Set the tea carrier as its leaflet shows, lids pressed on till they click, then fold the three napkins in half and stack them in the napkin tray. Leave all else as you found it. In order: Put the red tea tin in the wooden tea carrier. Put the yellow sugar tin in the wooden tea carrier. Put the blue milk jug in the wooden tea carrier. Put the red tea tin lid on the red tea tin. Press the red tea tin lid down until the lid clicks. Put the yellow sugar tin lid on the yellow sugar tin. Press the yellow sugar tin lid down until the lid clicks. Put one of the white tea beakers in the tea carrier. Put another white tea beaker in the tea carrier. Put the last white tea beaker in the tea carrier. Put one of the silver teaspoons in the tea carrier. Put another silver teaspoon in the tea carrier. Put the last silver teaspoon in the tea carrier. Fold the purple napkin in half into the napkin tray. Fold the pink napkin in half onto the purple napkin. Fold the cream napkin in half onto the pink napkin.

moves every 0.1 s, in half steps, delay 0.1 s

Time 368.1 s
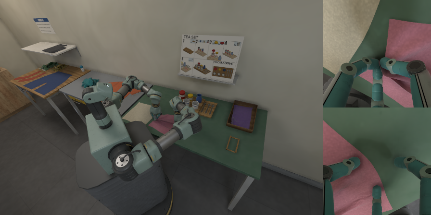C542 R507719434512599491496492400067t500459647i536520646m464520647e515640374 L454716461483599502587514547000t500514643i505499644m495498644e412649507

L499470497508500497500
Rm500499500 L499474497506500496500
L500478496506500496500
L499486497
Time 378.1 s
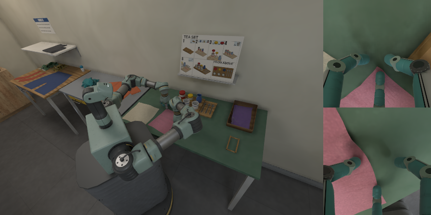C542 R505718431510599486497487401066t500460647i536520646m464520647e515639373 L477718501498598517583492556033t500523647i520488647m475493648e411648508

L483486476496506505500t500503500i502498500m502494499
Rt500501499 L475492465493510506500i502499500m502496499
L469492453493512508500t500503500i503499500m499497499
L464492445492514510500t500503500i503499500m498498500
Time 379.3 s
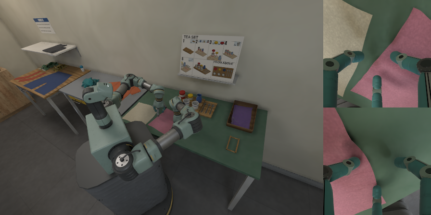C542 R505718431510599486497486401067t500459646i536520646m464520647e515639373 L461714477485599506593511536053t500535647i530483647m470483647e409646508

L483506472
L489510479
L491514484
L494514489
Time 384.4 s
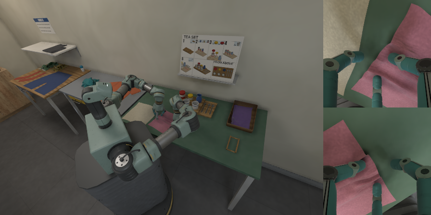C542 R504718434507598484484485402050t500469646i529517646m471517646e512640377 L459719473483598504593515533050t500530645i529483647m470483647e412648508

R510502508t500492502 L509502510
R507502505 L506502507t500510502
Rt500491502 L504502506t500511503
Lt500512503
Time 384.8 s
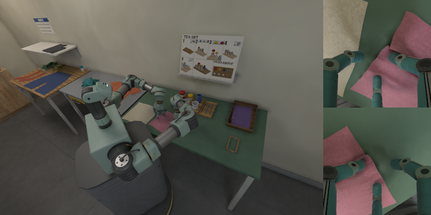C542 R506718436507598484484485402051t500468646i529517646m471517646e511640379 L461719474483598504593515533050t500531646i529483647m470483647e412647507

Rt500491502
Lt500512502
Lt500512502
Rt500491502 Lt500512502
R501502498t500489502i501501500m498501500 L502504501503500499500t500512502
R500502496t500488502 L501506498506500496500
R498502493t500486502i502501500m497502500 L499506497507500492500t500512502
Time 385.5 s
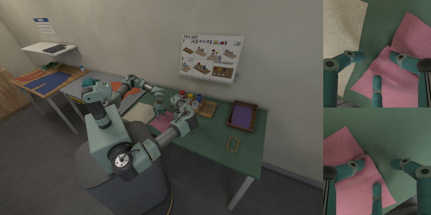C542 R506718436507598484484485402052t500467646i530517646m471517646e511640379 L461718474483598504593515533052t500533646i529483647m470483647e412647507

R498504493501500498500t500487502i502501500m498501500 L499508497509498493500t500513502
R498504493503500497500t500487502 L499508497509498495500
R498506495507500494500 L501508498506500496500
R499506497507500494500
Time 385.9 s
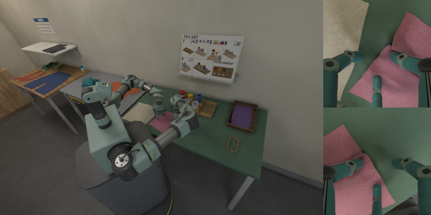C542 R505718435508599485483486402058t500463647i532518646m468518646e512640378 L460719474487599509593509534052t500534646i529483647m470483647e411648508

R499508497507500494500 L502508501
R499506497506500496500 Lt500499501i496503500m504503500
R499506497t500491501 Lt500497501
Rt500492501 Lt500496500i495503500m504503500
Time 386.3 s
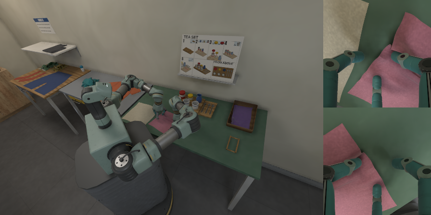C542 R505718435511599489483492402059t500461647i532519646m468518646e514640375 L460719474489599510594508534052t500535646i529484647m471483647e411648508

Rt500496501i499499500m501499500 Lt500495500i495502500
R500504500t500505499i493496498m507496498 Lt500495500i495502500m504504500
Rt500511497i487492496m513493496 Lt500495500i495503500
Rt500512497i487492496m514492496 Lt500495500i495503500m504504500
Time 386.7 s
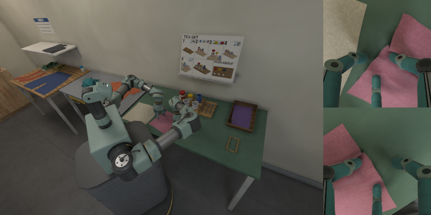C542 R505719435512599491483493402056t500462647i530518646m469518646e514640375 L461719474489599509594507534045t500532647i523487647m472482647e411648508

Rt500498501i506504502m494503502 Lt500494500i495503500
Rt500492502 Li495503500m504505500
Rt500490503 Lt500499500i495503500m504505500
Rt500491503m493504502 Li495503500m504504500
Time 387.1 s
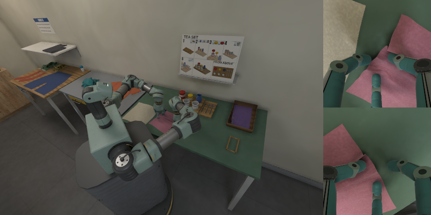C542 R505719435512599490483492402046t500468645i527516646m474515645e514640375 L462719474490599510594506534036t500530647i517490647m475484647e411648508

Rt500492502m494504501 Lt500499499i495503499m505504499
Rt500491502i501500500m494504501 Li495503499
Li495503500m505503500
Rt500491501m495503501 L494508498t500499500m504502500
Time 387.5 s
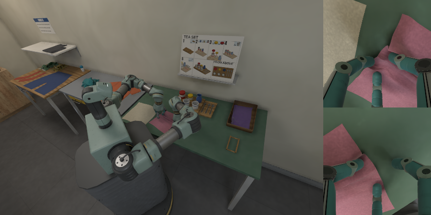C542 R505719435512599490483492402055t500465646i531519647m469518646e514640375 L461719474490599510594506534029t500531647i511494646m479488647e411648508

Li496502500m504502500
Rt500492501 Li495503500m505503500
Lt500499500m505503500
Li495503500m505503500
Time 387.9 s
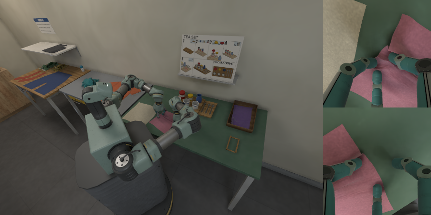C542 R505719435512599490483492402059t500462647i532518647m468519646e514640375 L461719474490599510594506534024t500531647i506496647m482490647e411648508

Lt500499500i495503500m506503500
Lt500499500m506503499
Rt500495501 Lm507503499
Lm507503499
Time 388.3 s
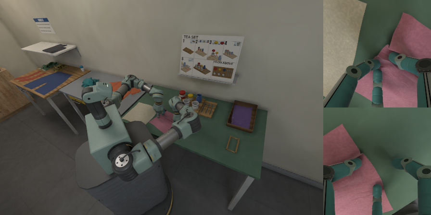C542 R505719435512599490483492402059t500462647i532518647m468519646e514640375 L461719474489599510594507534018t500531647i501499647m484492648e411648508

Lm506503499
Rt500496501m497502502 Lm506503499
Lm507503499
Li498500499m504501499
Rt500497501 Lt500487496i484509488m518510489
Rt500498501 Lt500474489i471516473m531517475
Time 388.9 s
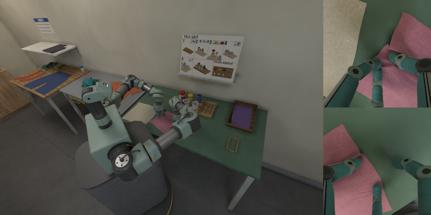C542 R505719435511599490483492402060t500461647i532518647m468519647e514640375 L461719474489599510594507534015t500531647i501501647m488494648e411648508

Lt500468483i465519460m539521463
Rt500498501 Lt500477487i476509473m530518470
L499498497t500491496i498498502m512510490
Rt500498500m496500500 Lt500497500i509492518m500504504
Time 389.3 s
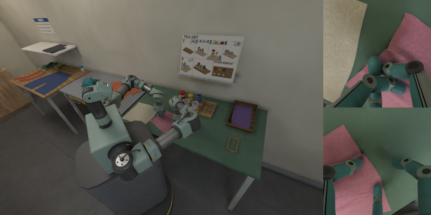C542 R505719435511599490483492402059t500462647i532518647m468520647e514640375 L461721475488599510594508534027t500503634i468521611m521508622e411648508

Lt500516512i532479534m475490523
Rm496500500 Lt500508511m479493520
Lt500522513
R499498497500500500500m497499501 L499498497t500556506
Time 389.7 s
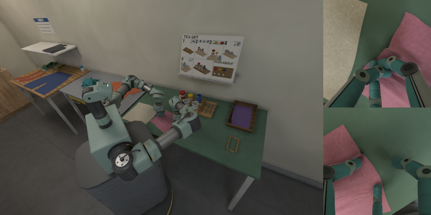C542 R505719435512599490483492402059t500462647i532518647m468520647e514640375 L461720474488599510594508534005t500509644i486510636m504496644e411648508

Rt500499501 Lt500566502
Rt500500501
Rt500502500 Lt500541499
R502500501t500502499m499500500
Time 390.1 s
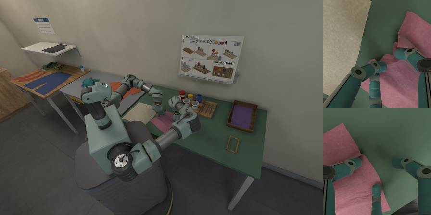C542 R505718435512599490483492402060t500461648i532518647m466518647e514640375 L459718473489599510594507534025t500546648i495507642m500494648e411647508

Lt500522499
Rm500500499 Lt500517499
Lt500512499
Lt500509499
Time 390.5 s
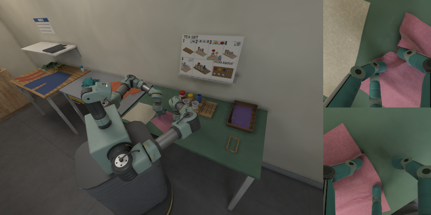C542 R505718435511599490483492402059t500463647i532518647m466519647e514640375 L460719474490599510594506534025t500547648i495507642m500494648e410648508

Rm501500500 L504510501t500507500
Rm502499500 Lt500502500
Lt500497501
Rm502499500 Lt500497501
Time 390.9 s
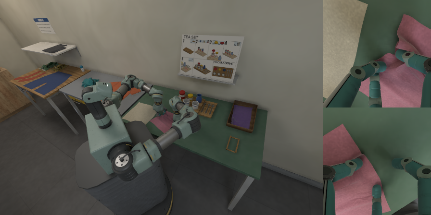C542 R505719435511599490483492402059t500463647i532518647m467519646e514640375 L461719474490599510594506534023t500543646i495507642m500494648e411648508

R500500500497500501500m502500500 L497504497t500497501
R501502503494500504500 L493500495t500490501i509491505m496503499
R501500503491500507500 L490494492t500478500i525482505m481493499
R502500501488500508500 L486488486t500474499
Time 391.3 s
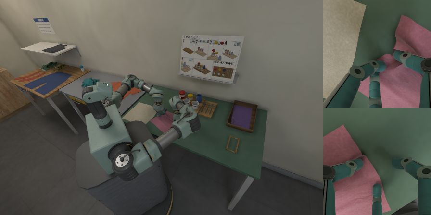C542 R506719435510599488483490402057t500465646i532518647m468518646e513640376 L461719474490599510594506534019t500539647i498505643m497492648e411648508

R500500500491500507500t500497501m499500500 L481482484502496501500t500478498m486496499
R499500497 L474478485504490495500t500493499m493499500
L464482488506486491500t500505500
Rt500495502 L459486490508484490500t500508501
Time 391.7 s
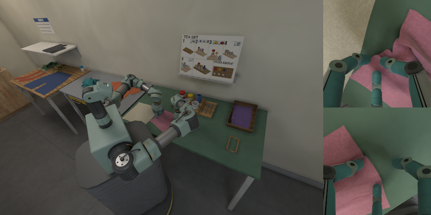C542 R506718436507599484483485402056t500465646i532518647m468518646e512640378 L458716472490599511593505537024t500515646i520490647m481489647e410647508

L458490492509482488500t500507501
Rt500495501 L461492491509482488500
Rt500495501 L464496492508484490500
Rt500494501 L469498492506488491500
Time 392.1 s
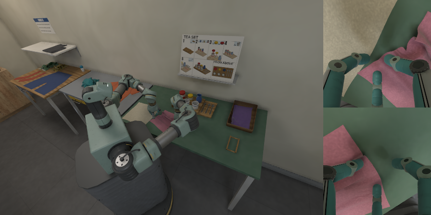C542 R506718436507599484483485403057t500465646i532518647m468518646e512640378 L451715471496599515589497546030t500523647i520489647m480489647e404647509

L478504491504492495500
L482508491
L487512490
Rt500494501 L489514489
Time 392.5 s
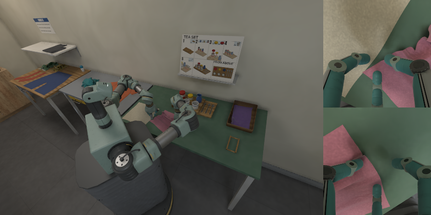C542 R506718436507598484483485403057t500464646i532518647m468518646e512640378 L447716470498598517586493550030t500523647i520489647m480489647e401648510

L493516491
Rt500493502 L496514494
L497512497
L498512499
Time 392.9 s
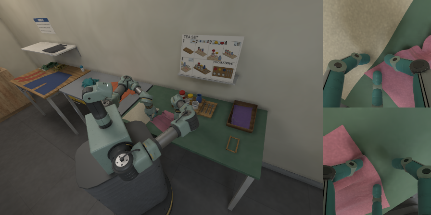C542 R506718435507598484483485403057t500464646i532518647m468518646e512640378 L446719469498598517586493550029t500523647i520489647m481490646e401650510

R498504499t500493501 L498512499m499498501
Rt500493501 L499514502
L497512501m497497502
L496512499m496496503
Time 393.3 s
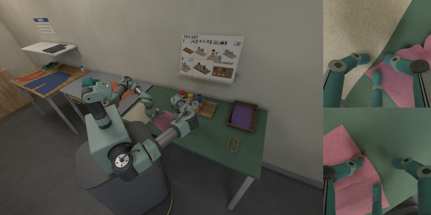C542 R506718435507599484483485403058t500463647i532518647m468518646e512640378 L446720468498599517586493550028t500523647i520489647m483490644e401650510

L494510493m495496504
L492510488m494495505
L490508481m492494506
L487508473m490492506
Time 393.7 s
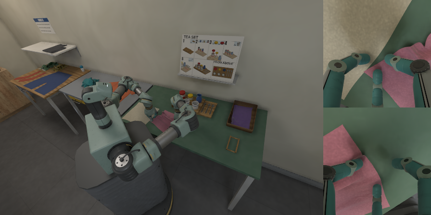C542 R506718435507599484483485403057t500464646i532518647m468518646e512640378 L446720467499599517586493550026t500524647i520489647m486493643e401651509

Rt500492501 L485508466i499499499m488490506
Rt500491502 L484508459t500498499m485488507
L486508464t500497499i499498499m484487507
Rt500490502 L491508473t500496499i500499500m482485507
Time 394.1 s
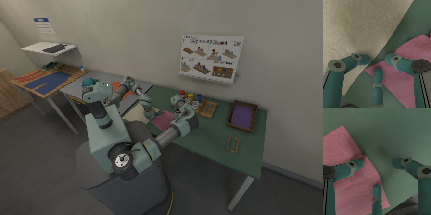C542 R506718436507598484483485403057t500464646i532518647m468518646e512640378 L444720463499598518586492551025t500525647i519489646m487495643e405652509

L494508483m480484508
Lt500497499m478483508
Lm476482508
Lm475481508
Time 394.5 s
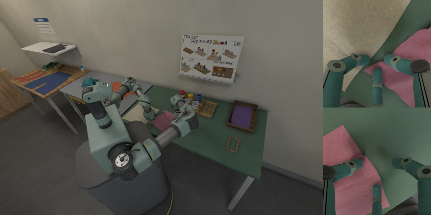C542 R506718436507598484483485403057t500464646i532518647m468518646e512640378 L444720461499598518586492551023t500522646i520488646m488494643e407653508

Rt500490502 Lm473480508
Lt500499500m471479508
Rt500489501 L495506496499500504500t500501500m469477508
L497498501500494506500t500501501m468476508
L499494504501488509500m466475508
Rt500491502 L498494499505482510500m467476507
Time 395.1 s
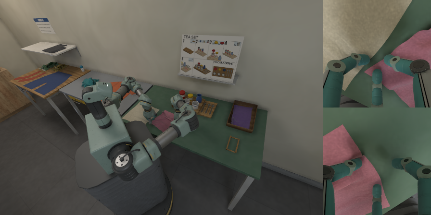C542 R506718435507598484483485403059t500462646i532518647m468518646e512640378 L444719461497598517585493552027t500522646i520488646m484490645e407652508

L496500494504480512500t500501500m469479505
L494502489506478513500
Rt500492502 L493504484505476515500
L491506479505476515500m475484503
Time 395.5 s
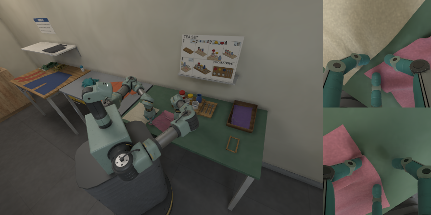C542 R506718436507599484483485403059t500462647i532518647m468518646e512640378 L444718461489598519578497562033t500523647i520488646m477485648e411652507

L491506475506476513500m476485503
Rt500493501 L488506471506478513500m477486504
L489506468504478512500m478486504
L487506467504480512500m479486504
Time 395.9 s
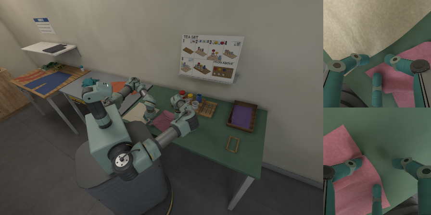C542 R506718436507599484483485403058t500463647i532518647m468518646e512640378 L442718458479596519568500573033t500523647i520488646m476487648e417653506

L487506467505484510500m480485504
Rt500493501 L487506467503488510500m481484504
L488506470502492507500
Rt500494502 L489506472m482483504
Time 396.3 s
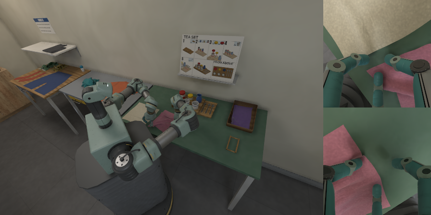C542 R506718436507599484483485403058t500463646i532518647m468518646e512640378 L441718453473594518561502579033t500523647i520488646m476489647e422655503

L491506475500498504500m483483504
L490506477m484483504
L493506480m485483504
Rt500494501 L493506484
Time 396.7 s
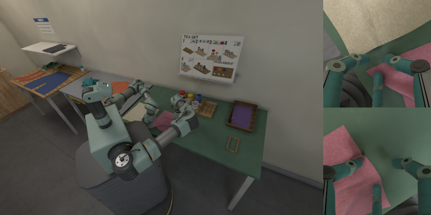C542 R506718436507599484483486402058t500463647i532518647m468518646e512640378 L440718450471594518559502581032t500523647i520488646m477489647e425657502

Lm486483504
hold
Lm486483504
Lm487483504
hold
Rt500495501 L495506496m488484504
hold
Lm489485504
